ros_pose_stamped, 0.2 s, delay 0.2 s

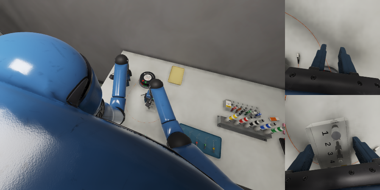R 426 196 820, 0 0 -100, -29 96 1, 94. L 424 435 867, 0 0 -100, 53 85 0, 31. Base. Camera 83 39 1606, 39 28 -88, 59 -81 0
right_pose: {position: {x: 0.4257, y: 0.1959, z: 0.8198}, orientation: {x: 0.147, y: -0.989, z: -0.002, w: 0.002}}
right_gripper: {position: 0.0940}
left_pose: {position: {x: 0.4235, y: 0.4353, z: 0.8668}, orientation: {x: 0.276, y: 0.961, z: -0.001, w: 0.001}}
left_gripper: {position: 0.0313}
base: {forward: 0.0000, left: 0.0000, turn_left: 0.000}

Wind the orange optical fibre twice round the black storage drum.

right_pose: {position: {x: 0.4258, y: 0.1959, z: 0.8191}, orientation: {x: 0.147, y: -0.989, z: -0.003, w: 0.002}}
right_gripper: {position: 0.0540}
left_pose: {position: {x: 0.4235, y: 0.4354, z: 0.8666}, orientation: {x: 0.276, y: 0.961, z: -0.002, w: 0.001}}
base: {forward: 0.0001, left: 0.0002, turn_left: 0.000}
